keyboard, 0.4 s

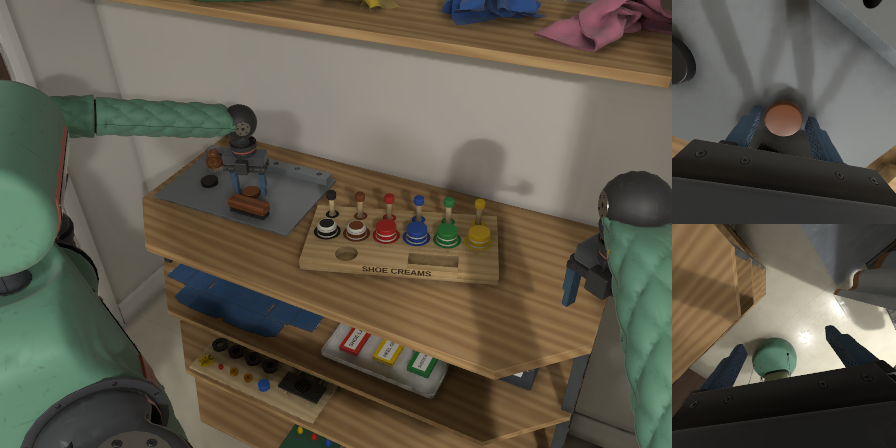R 355 693 646, 0 100 0, 55 0 -84, 110. L -280 952 1409, 0 100 0, 98 0 -18, 63. Camera 1773, -3 61 79, 100 5 0

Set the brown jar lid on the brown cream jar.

L> x21
